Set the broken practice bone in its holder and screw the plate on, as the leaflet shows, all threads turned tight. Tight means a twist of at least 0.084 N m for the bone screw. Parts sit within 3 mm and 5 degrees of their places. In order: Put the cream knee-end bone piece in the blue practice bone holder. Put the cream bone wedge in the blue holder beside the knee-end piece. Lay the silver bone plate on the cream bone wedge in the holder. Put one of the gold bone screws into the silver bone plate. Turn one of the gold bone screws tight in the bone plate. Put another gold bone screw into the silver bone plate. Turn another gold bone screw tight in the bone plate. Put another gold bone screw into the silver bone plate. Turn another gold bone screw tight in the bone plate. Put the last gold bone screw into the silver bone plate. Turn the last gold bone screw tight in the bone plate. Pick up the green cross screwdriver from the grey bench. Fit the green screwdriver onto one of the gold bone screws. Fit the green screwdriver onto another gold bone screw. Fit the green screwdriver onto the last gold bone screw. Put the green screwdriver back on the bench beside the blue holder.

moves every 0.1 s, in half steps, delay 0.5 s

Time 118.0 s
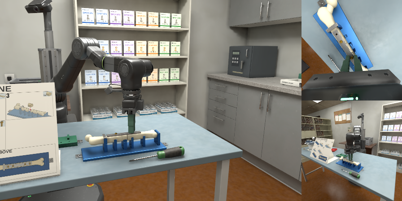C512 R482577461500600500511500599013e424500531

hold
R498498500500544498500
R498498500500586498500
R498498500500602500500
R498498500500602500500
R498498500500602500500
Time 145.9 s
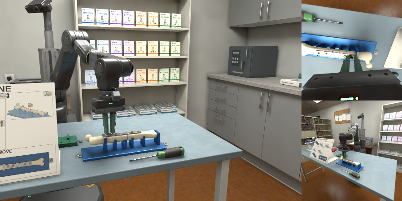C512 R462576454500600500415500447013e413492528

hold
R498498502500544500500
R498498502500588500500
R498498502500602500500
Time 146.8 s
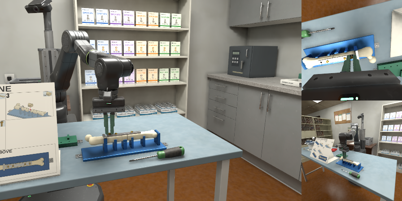C512 R462576454500600500401500487008e413492528

R498498502500604500500
R498498502500602500500
R498498502500602500500
R498498502500604500500
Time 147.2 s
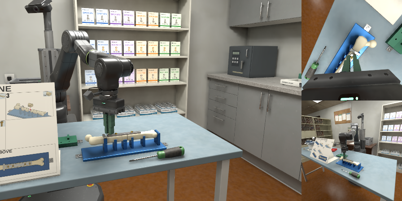C512 R462576454500600501426499568008e413492528

R498498502500604500500
R498498502500602500500
R498498502500602500500
R498498502500604500500
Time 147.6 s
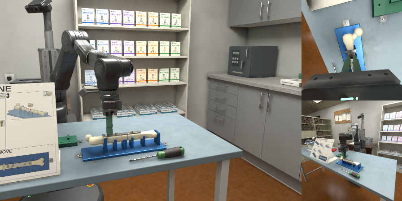C512 R462576454500600500495500600008e413492528

R498498502500604500500
R498498502500602500500
R498498502500602500500
R498498502500602500500
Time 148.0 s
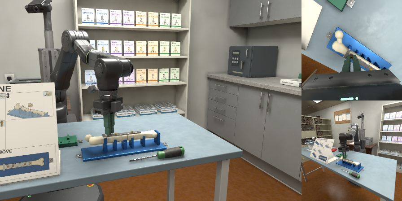C512 R462576454500600500567500574008e413492528

R498498502500604498500
R498498502500604498500
R498498502500602500500
R498498502502602500500
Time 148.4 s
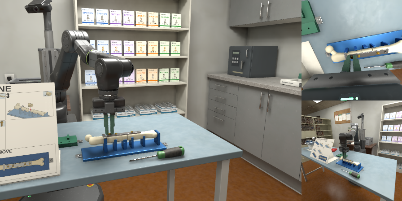C512 R462576454499600500599501515008e413492528

R498498502500604498500
R498498502500604500500
R498498502500602500500
R498498502500602500500
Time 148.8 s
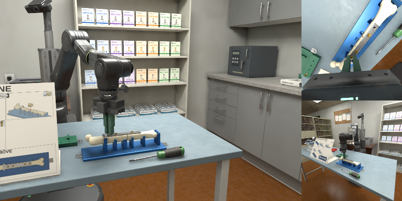C512 R462576454499600500575500433008e413492528

R498498502500604500500
R498498502500596500510
R498498502500560500505
hold
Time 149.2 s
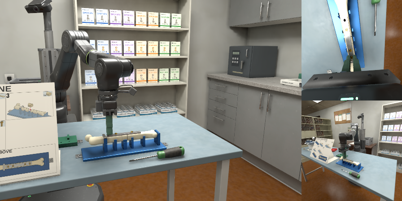C512 R462576454499600500506500400008e413492528

hold
hold
hold
hold
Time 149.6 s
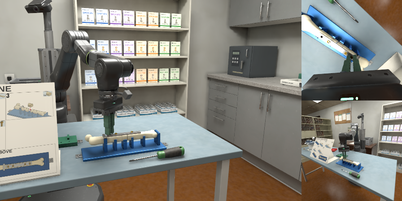C512 R462576454499600500447500415008e413492528

hold
R498498500500458498500
R498498500500414498500
R496498501500398500500
R498498500500396500500
R498498500500396500500
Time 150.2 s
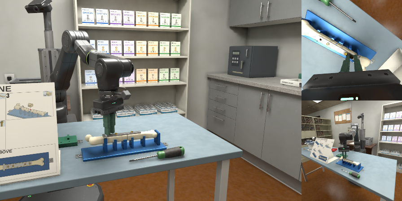C512 R462576454499600500444500417013e413492528

R498498502500398500500
R498498502500398500500
R498498500500396498500
R496498501500396498500
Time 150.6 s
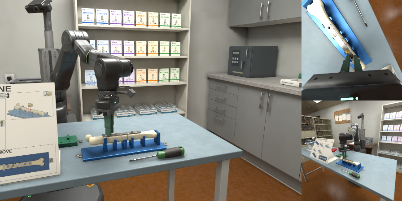C512 R462576454500600500502500400013e413492528

R496498501500398500500
R498498502500398500500
R498500502500398500500
R498498500500398500500
